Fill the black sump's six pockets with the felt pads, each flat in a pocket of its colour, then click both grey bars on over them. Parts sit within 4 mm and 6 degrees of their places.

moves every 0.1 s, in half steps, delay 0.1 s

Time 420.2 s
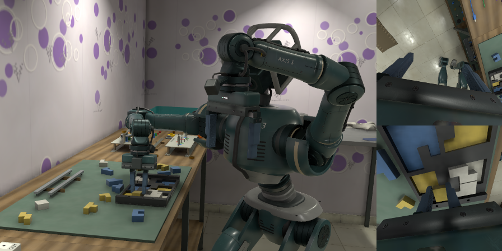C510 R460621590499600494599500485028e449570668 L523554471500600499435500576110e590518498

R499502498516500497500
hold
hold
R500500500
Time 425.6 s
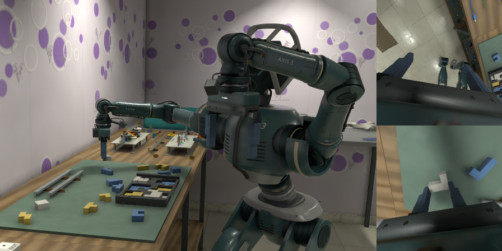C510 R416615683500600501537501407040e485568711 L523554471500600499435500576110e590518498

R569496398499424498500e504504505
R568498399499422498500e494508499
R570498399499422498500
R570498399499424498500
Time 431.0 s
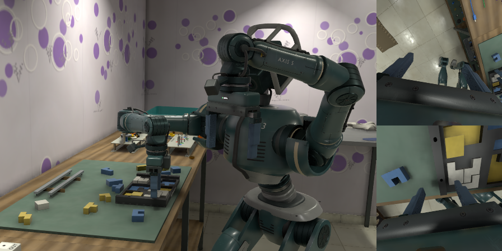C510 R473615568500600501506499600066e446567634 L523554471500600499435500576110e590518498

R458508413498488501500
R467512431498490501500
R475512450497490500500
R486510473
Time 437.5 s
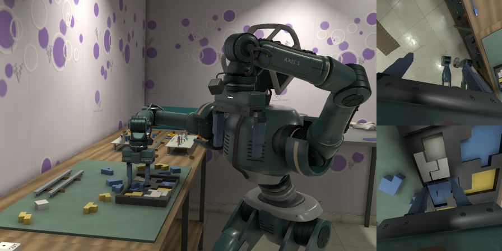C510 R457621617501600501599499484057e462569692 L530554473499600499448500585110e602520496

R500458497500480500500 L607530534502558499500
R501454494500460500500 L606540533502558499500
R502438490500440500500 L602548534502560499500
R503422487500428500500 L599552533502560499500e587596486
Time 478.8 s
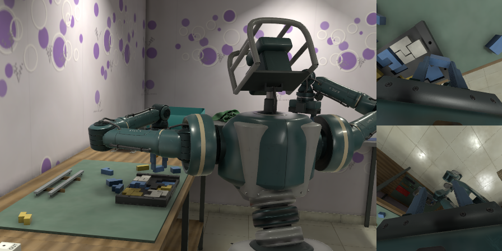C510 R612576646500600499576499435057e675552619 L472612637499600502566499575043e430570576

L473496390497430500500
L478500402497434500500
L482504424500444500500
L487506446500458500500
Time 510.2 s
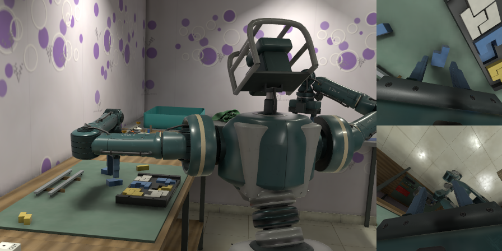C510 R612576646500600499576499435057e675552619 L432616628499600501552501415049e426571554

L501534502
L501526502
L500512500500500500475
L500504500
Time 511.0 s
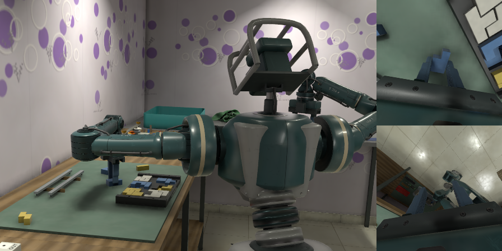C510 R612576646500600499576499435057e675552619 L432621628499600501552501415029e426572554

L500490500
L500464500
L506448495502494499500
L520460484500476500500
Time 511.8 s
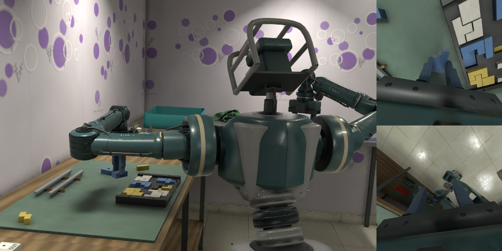C510 R612576646500600499576499435057e675552619 L442612620499600502579502439027e426569546

L558500448499430498500
L545504461499444498500
L530508476499462498500
L514512489500480500500
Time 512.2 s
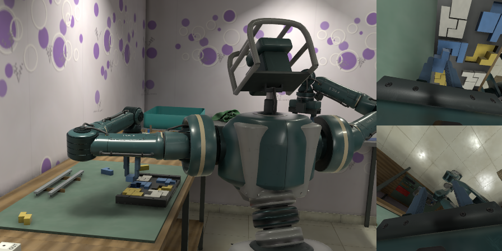C510 R612576646500600499576499435057e675552619 L453612610499600501598502480027e426568540

L505512496
L500508500
hold
hold
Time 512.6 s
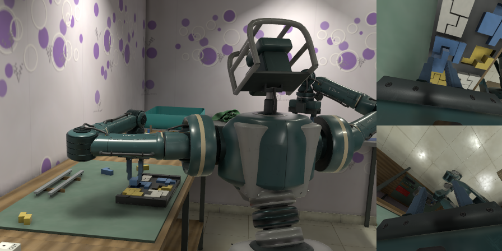C510 R612576646500600499576499435057e675552619 L454614609499600501599502485027e426568540

hold
L498502501
L498504501
L498508501499500498500
L500510500
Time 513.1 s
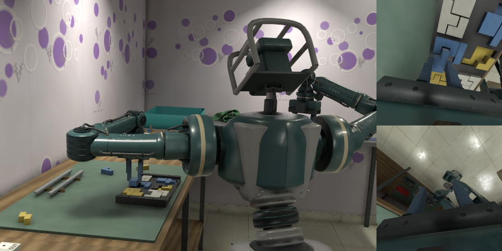C510 R612576646500600499576499435057e675552619 L454615609499600501599501485027e426568540

L501510502
L500510503
L500510503
L498508501
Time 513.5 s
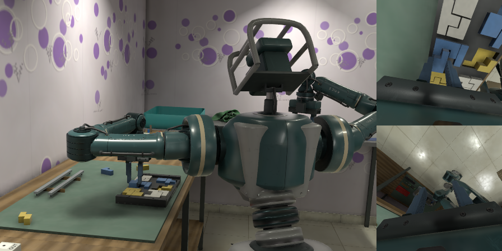C510 R612576646500600499576499435057e675552619 L454617610499600501599501485027e426569540

L500508500
L500508500
L500508500
L499506498
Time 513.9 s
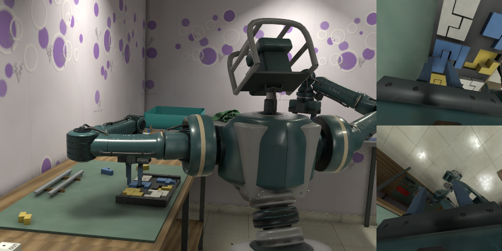C510 R612576646500600499576499435057e675552619 L454619610499600501599501485027e426569540

L497506497
L499506498
L500506500
hold
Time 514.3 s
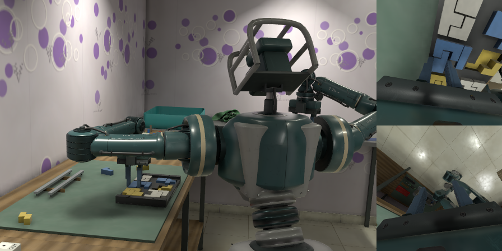C510 R612576646500600499576499435057e675552619 L454620609499600501599501485027e426569539

hold
L500500500502500499512
hold
hold
hold
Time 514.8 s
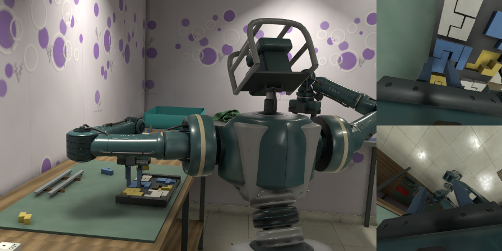C510 R612576646500600499576499435057e675552619 L454620609500600502599501485027e426569539

hold
hold
hold
hold
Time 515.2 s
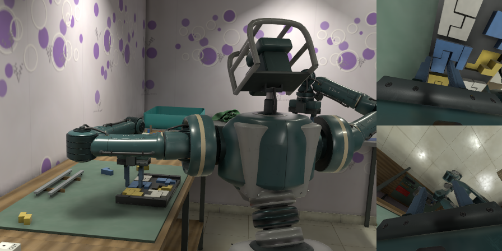C510 R612576646500600499576499435057e675552619 L454620609500600501599501485039e426569539

L500496500
L500480500
L497466497500500500510
L482472481498498501500
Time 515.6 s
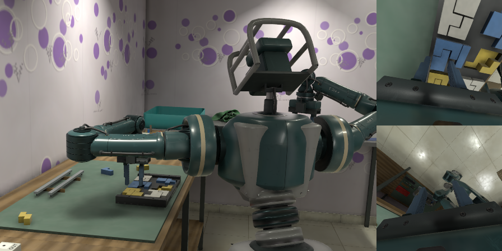C510 R612576646500600499576499435057e675552619 L454616609500600501599501485042e426568539

L461486462500494500500
L438492439500492500500e519490415
L424492422500490500500e530496401
L419494416500490500500e540490403
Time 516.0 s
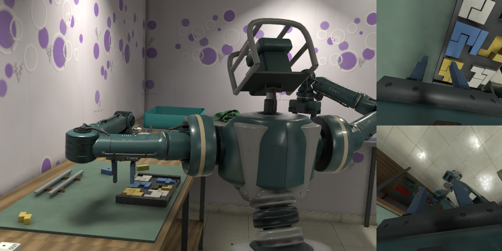C510 R612576646500600499576499435057e675552619 L441614597499600501600501491049e431566522

L417498416500490500500e544488411
L418500417498490501500e542496425
L418500417500490503500
L417500416500490503500
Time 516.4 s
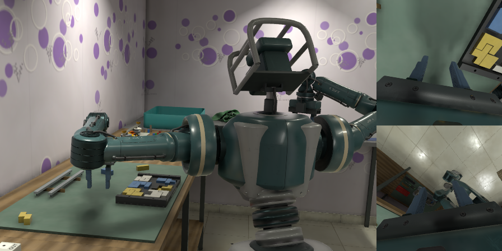C510 R612576646500600499576499435057e675552619 L423613578499600501600501498049e440565505

L417500416500490500500
L418500417500490500500
L418502417498490501500e523504474
L418504417498488501500
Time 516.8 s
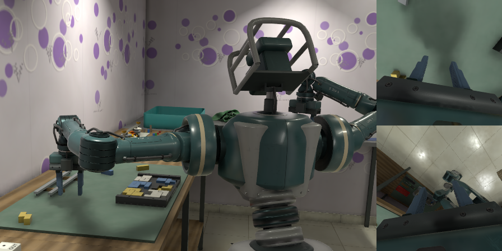C510 R612576646500600499576499435057e675552619 L405613560499600501600501506049e447564497

L419506419498488501500
L424506425498490501500
L434508435498490501500
L450508451501492502500
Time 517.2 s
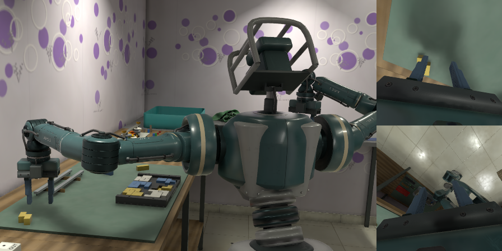C510 R612576646500600499576499435057e675552619 L389615543500600500599500514049e447564496

L465506466501494502500
L482504484
hold
L500500500
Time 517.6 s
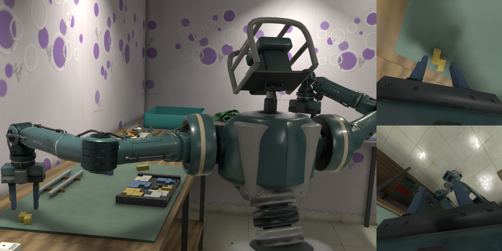C510 R612576646500600499576499435057e675552619 L384616539499600501599501517049e447564496

hold
L500504500
L501522502497498500500
L501534502
L501528502
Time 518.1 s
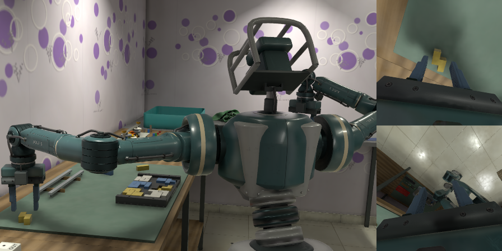C510 R612576646500600499576499435057e675552619 L384619539499600500598501517049e447564497

L500514500500500500475
hold
L500502500
hold
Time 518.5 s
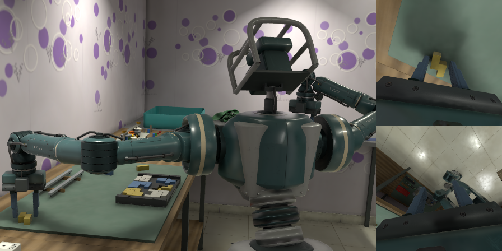C510 R612576646500600499576499435057e675552619 L384622539499600500598501517036e447565497

hold
hold
L500494500
L500470500e500502500
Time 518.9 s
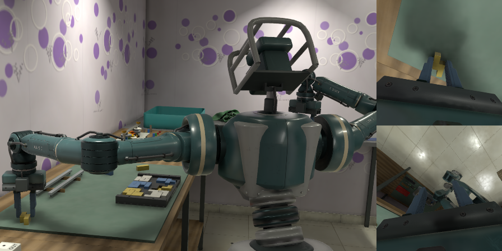C510 R612576646500600499576499435057e675552619 L385622539499600500598501517027e447564497

L505448503500498500500
L521460516500490500500
L543482534500482500500
L570492554500472500500
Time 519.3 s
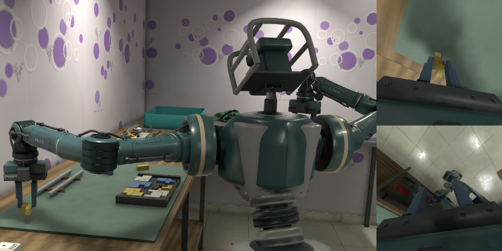C510 R612576646500600499576499435057e675552619 L388614541499600500597501522026e448564496

L588492568500466500500
L594494575500464500500e503498497
L594496575500464500500e495504504
L594498575502464499500
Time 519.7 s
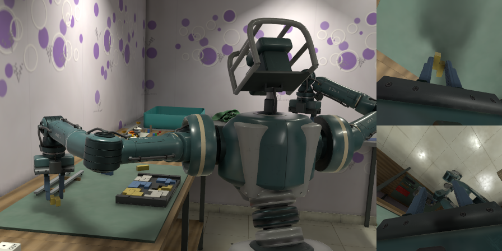C510 R612576646500600499576499435057e675552619 L406612556498600499589502546026e449563495

L594498575502464499500
L597498576500464497500
L597498576500464497500e463504543
L596498577502464499500e457506552
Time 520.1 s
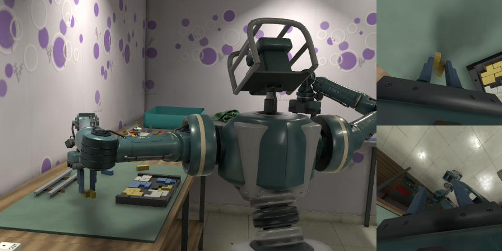C510 R612576646500600499576499435057e675552619 L427612572498600499573502568026e443563501

L596498577502464499500e452506567
L596498574502464499500e449512580
L594498575502464499500
L594500575500464500500
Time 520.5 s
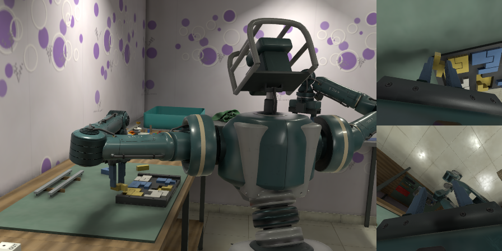C510 R612576646500600499576499435057e675552619 L448611589498600501553500585026e432565518

L593502574499464498500
L585502567502462499500
L576504559502464499500
L559504545502470499500
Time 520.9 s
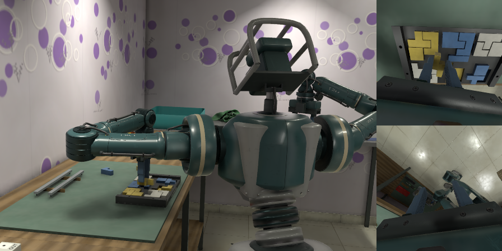C510 R612576646500600499576499435057e675552619 L467612604499600501528499596026e426569546

L541504531502478499500
L519508518502488499500
L505512506
L500510500
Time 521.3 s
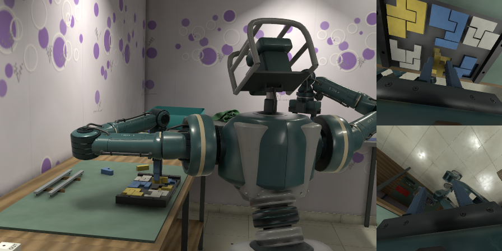C510 R612576646500600499576499435057e675552619 L475613610499600502515499599026e426571554

hold
hold
hold
L497500500
L496502498
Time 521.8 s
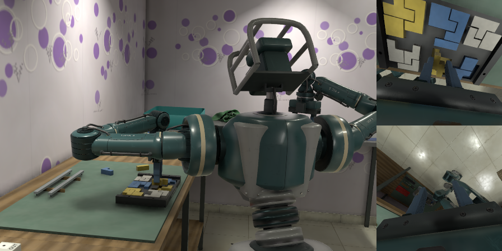C510 R612576646500600499576499435057e675552619 L475614610499600502515498599026e426571554

L497506500498500501500
L500510500
L502510499
L502508496
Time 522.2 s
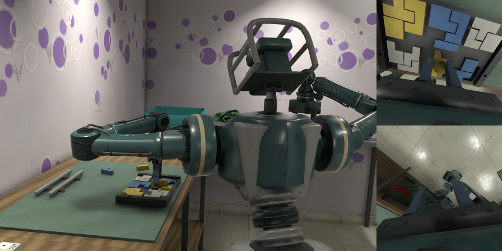C510 R612576646500600499576499435057e675552619 L474616610499600501515499599026e426571554

L502508496
L500508497
L499508498
L500508500
